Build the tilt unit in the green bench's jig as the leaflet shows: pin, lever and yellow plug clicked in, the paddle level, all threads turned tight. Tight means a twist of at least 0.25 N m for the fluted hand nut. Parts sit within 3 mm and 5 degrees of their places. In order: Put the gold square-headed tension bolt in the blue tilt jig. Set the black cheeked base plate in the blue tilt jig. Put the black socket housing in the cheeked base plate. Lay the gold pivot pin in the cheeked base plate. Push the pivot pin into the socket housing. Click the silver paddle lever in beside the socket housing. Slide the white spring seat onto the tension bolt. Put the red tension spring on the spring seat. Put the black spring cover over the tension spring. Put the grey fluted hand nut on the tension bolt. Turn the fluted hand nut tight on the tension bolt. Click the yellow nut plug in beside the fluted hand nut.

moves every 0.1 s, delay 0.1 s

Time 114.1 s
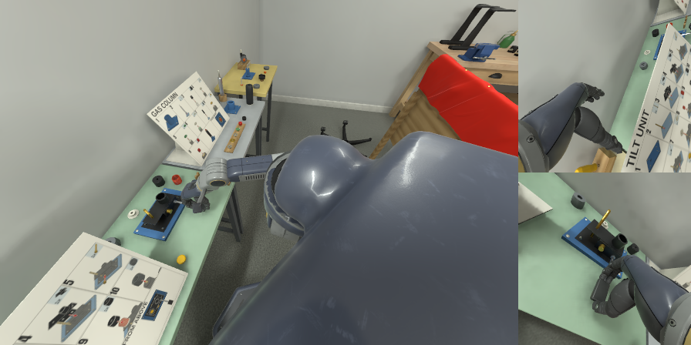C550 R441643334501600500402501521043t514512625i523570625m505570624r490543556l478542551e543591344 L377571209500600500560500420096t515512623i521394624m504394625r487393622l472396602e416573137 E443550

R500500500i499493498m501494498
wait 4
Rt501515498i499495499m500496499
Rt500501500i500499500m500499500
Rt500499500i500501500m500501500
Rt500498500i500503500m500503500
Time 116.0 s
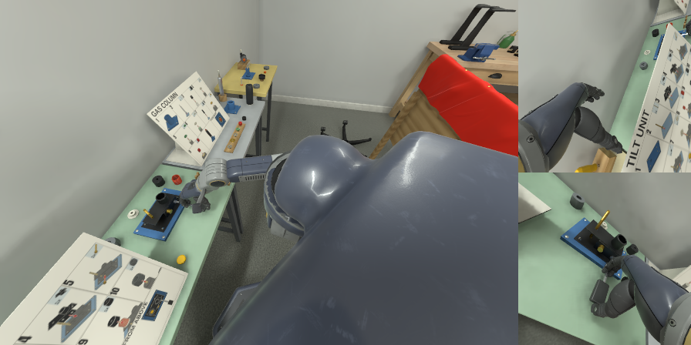C550 R440643334499600501402499521069t515506624i524589625m506590625r490540564l478539558e544592344 L377571209500600500560500420096t515512623i521394624m504394625r487393622l472396602e416573137 E443550

R502493499t501512500i499494501m501496500r500500501l501500500
R502484499t501521498i499488500m500490499r500500497l501500498
R501477498t502529496i499484500m500485498r500500497
R501478499t500495500i501501500m500499500r500500501l500500501
R501484500t499484501r500500502
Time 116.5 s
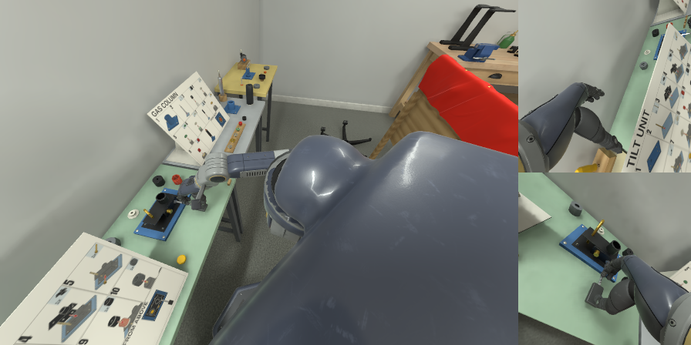C550 R441636333498600501402498520035t516528622i523577625m506579624r490540563l479539557e544589345 L377571209500600500560500420096t515512623i521394624m504394625r487393622l472396602e416573137 E443550

R501492500
Rr500500501
hold
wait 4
R501499501
hold
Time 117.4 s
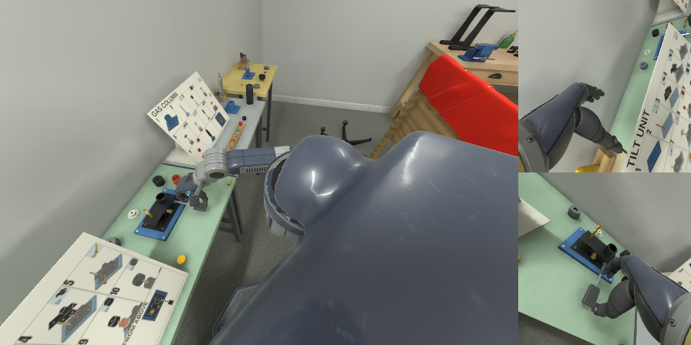C550 R441633334498600501402498520062t515508624i524585626m506585625r490540566l479539559e544587346 L377571209500600500560500420096t515512623i521394624m504394625r487393622l472396602e416573137 E443550

R501500500
hold
hold
Rt500498500i499503500m500496499
Rt500492501i497509501m499483491
Rt500485500i494515500m499463471
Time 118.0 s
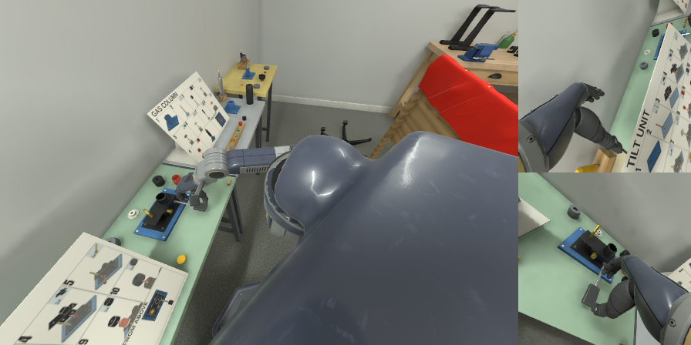C550 R441633334498600501402498520063t515507624i523587626m506583624r490540566l479539559e544587346 L377571209500600500560500420096t515512623i521394624m504394625r487393622l472396602e416573137 E443550

Rt500483499i494516498m499466459
Rt500487498i494511497m501478461
hold
Rm501498491
Rm501499496
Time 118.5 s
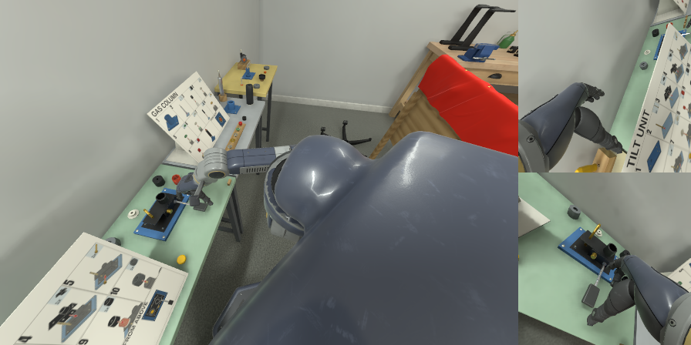C550 R441633334498600501402498520072t515488623i515606624m506544576r490540566l479539559e544587346 L377571209500600500560500420096t515512623i521394624m504394625r487393622l472396602e416573137 E443550

hold
Rm500500499
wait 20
R491493500499504500500t500506502i500488502
R479486500497508501500t500512502i500482502
R468484501495511502500t500511501i500484501e463501511
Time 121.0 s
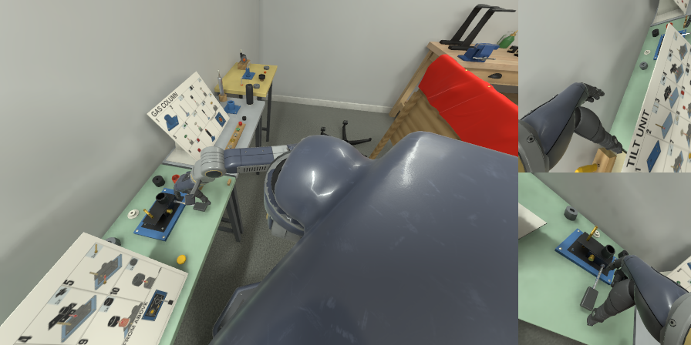C550 R438631334498600499403498524066t515490624i515599625m506544574r490540566l479539559e542588347 L377571209500600500560500420096t515512623i521394624m504394625r487393622l472396602e416573137 E443550

R461483502494513502500t500511500i500488500e456499511
R459485502494514502500t500509499i500489500e453499508
R459489502494515502500t500511500i500488500e455501504
R458494502495515503500t500512500i500489500e457502500
R458498502495514504500t500512500i500495500e459503496
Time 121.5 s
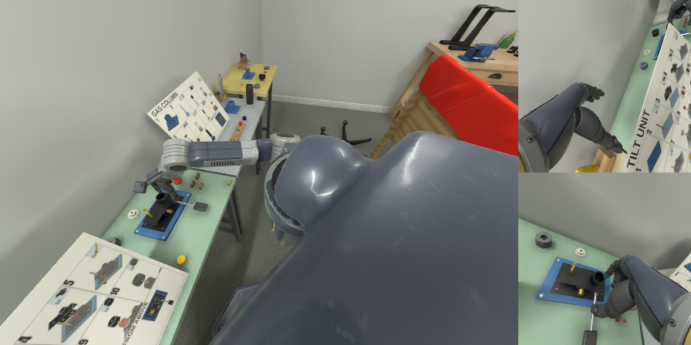C550 R413624335492599488414499551035t515510625i515576625m506544574r490540566l479539559e514588351 L378571208500600500560500420096t515512623i521394624m504394625r487393622l472396602e416573137 E443550

R459503502495514504500t500510500i500496500e463504494
R460508501495515504500t500501500i500495500e463505491
R461512498495515505500t501511498i502483496m500500498r500500498l500500499e465507488
R462516496496514505500t500503500i500499500m500499500r500500501l500500501e467508485
R464520493496514505500t501511498i501493498m500500499r500500499l500500499e468509482
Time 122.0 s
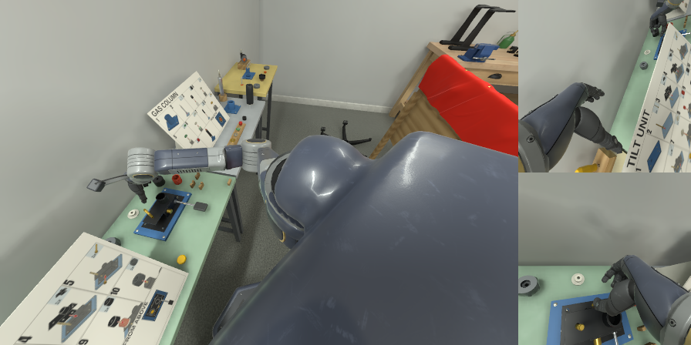C550 R390628334481597482431500573015t515523624i516563624m506544573r490540565l478539559e494591346 L378571208500600500560500420096t515512623i521394624m504394625r487393622l472396602e417573137 E443550

R467522490496514506500t500498501i499509502m500500501r500500501l501500501e470510480
R475520490498512505500
R484516492499508504500
R493508496499504502500
R499502499
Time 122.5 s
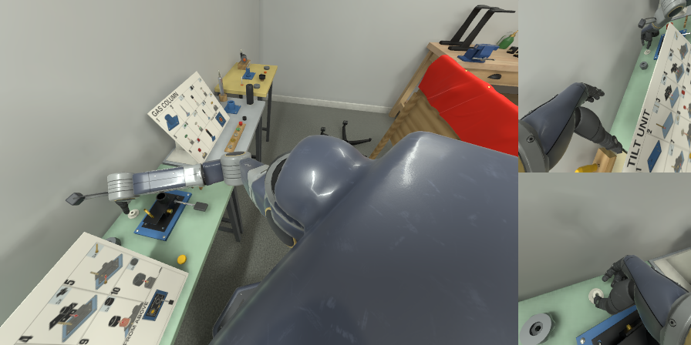C550 R377638330472594482446500584021t515521625i515572626m506544574r490540566l479539560e484594339 L378571208500600500560500420096t515512623i521394624m504394625r487393622l472396602e417573137 E443550

hold
hold
hold
R502505500
R502510500
R502513501500501501500
